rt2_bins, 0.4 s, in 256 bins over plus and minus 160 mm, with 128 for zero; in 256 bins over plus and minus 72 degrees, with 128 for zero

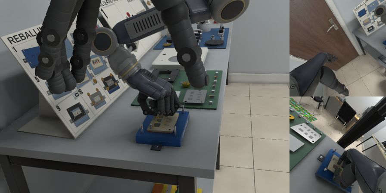R 455 -116 29, -3 1 -100, -100 -1 3, 5, tips 17 32 106, 18 62 108, 7 43 73, -10 41 64, -22 39 59. L 362 290 302, 0 0 -100, -100 0 0, 96, tips 15 12 123, 21 -106 124, 4 -106 125, -13 -107 122, -28 -104 102. Base. Camera 272 521 390, 30 -86 -41, -95 -29 -9

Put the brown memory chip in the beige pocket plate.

0 128 128 138 128 128 128 240 128 128 128 128 128 128 127 128 129 128 128 128 128 128 128 128 128 128 128 128 128 0 128 128 128 128 128 128 128 128 128 128 128 128 128 128 128 128 128 128
